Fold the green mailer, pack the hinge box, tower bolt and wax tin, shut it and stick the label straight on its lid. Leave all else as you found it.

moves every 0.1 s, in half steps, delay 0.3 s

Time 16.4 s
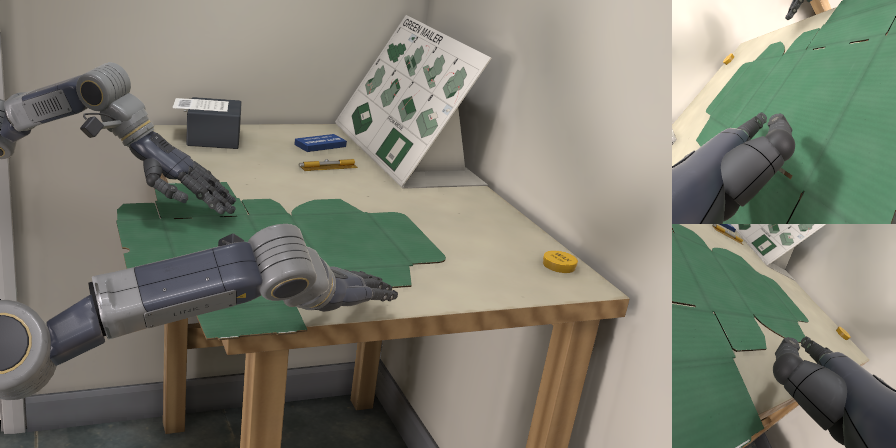C524 R513649496511596526547472584044t555591568i527646594m504655601r482645597l461625583e426622438 L437646580505600499404505529044t555409568i527354594m504346601r482353595l462377585e349630625

R525502477507486495500t499500500 L428504455499536503500
R511502489503492497500 L441510461498532501500e465498499
L459518473500522500500e471498499
R502506516 L478528487500510500500t501500501
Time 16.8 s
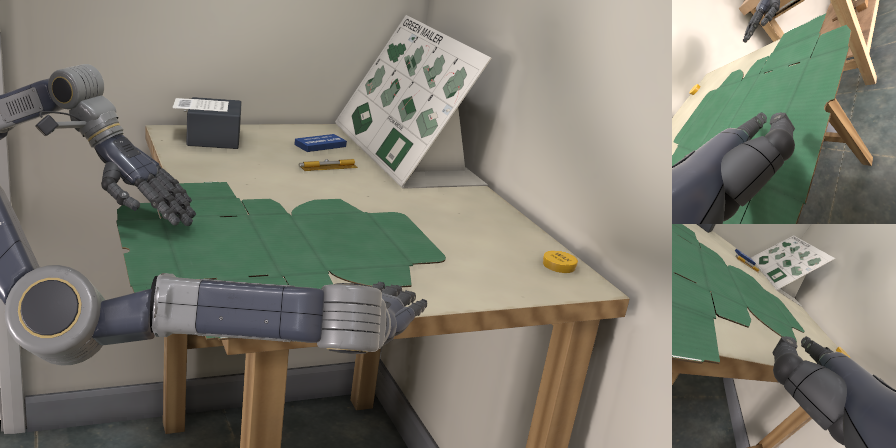C524 R523649489510593536528463588044t557591569i527646594m504653602r482645597l461625583e437614443 L422647572504600498415505552044t555409568i527354594m504346601r483355598l462377585e340632623

R504512537502500499500t501500500 L492532497t502500501
R510520563504500499500t503500500 L498528501t502500501
R514526583506498498500 L498520501501500502500t499500500m500496494
R512526594506498498500t499500500 L498510501r499498497
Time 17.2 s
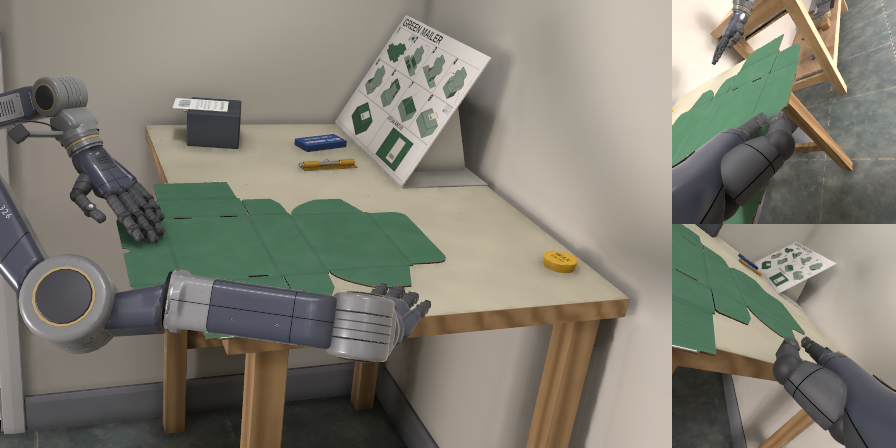C524 R524651492511592537526462589044t555591568i527646594m504653602r482645597l461625583e439613446 L417652568505600497420506560044t556409568i527354594m504345600r483355598l462377585e333632622

R506520597506500498500e516504545 L498504501r498496495
R500512597 Lm500496494r498497495
R496506598501500497500 Lt501500500m500496494r498498496
R493502600501500497500t501500500 L498500501t503500501m500496494r500501501
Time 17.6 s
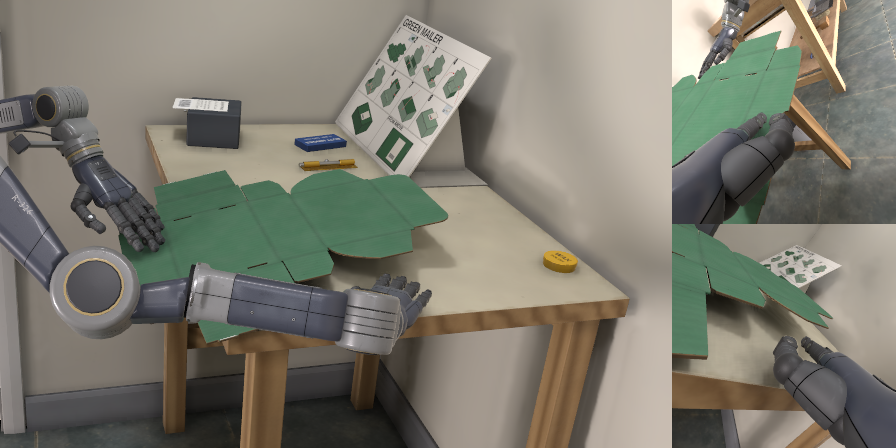C524 R527657515511591541525458587043t555591568i527646594m504653602r482645597l461625583e443615456 L417655568504600497420505560045t555409568i527354594m504343597r482352593l462377585e332633621

R492500598500500496500t502500500 L498496501m500496494r501504505
R493498585500500494500 L500486500497500499500t499500500m500501501
R493498568t499500500 L503474501497500497500m500504506r502506508
R493496542501500497500m500500499 L513470501496500495500
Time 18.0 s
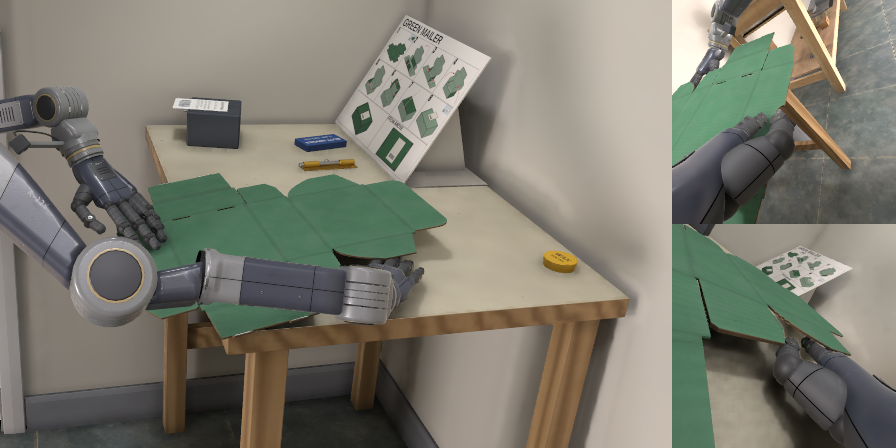C524 R527658537513590541524457587043t556591568i527646594m504653602r482645597l461625583e445616466 L417654568504600497420505560047t558409569i527354594m504339591r481353594l462377585e332633621

R496498517 L529474501494500491500r501501501
Rt501500500 L555492504490500485500t501500500r500499498
R498498501 L584508505486500482500t503500500m500500499
Rt502500500m500500501 L591520507486500480500
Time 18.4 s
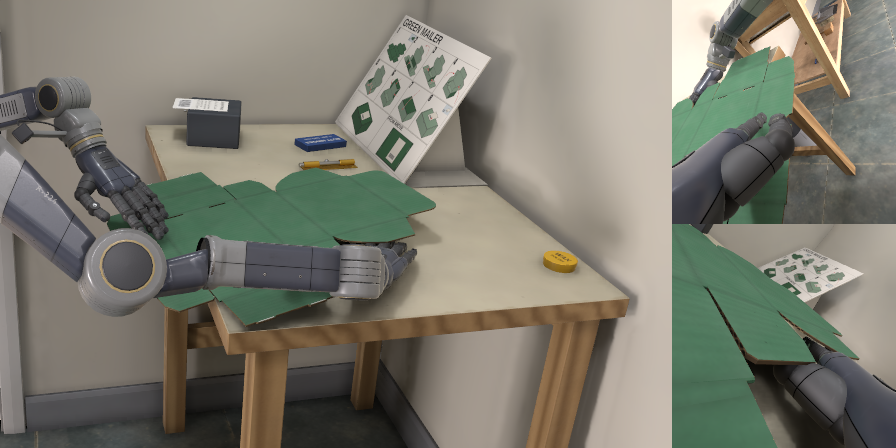C524 R526658544515590541523457587043t555591568i527646594m504653602r482645597l461625583e445617471 L422649568510599492421512560045t555409568i527354594m504344599r483357600l462377585e335632622

Rm500497504 L583526508488500481500t499500500
Rt499500500m500496506 L555530504492500486500m500497496
Rt498500500m500497504 L526534500495500493500
Rm500501499 L507536501m500497496
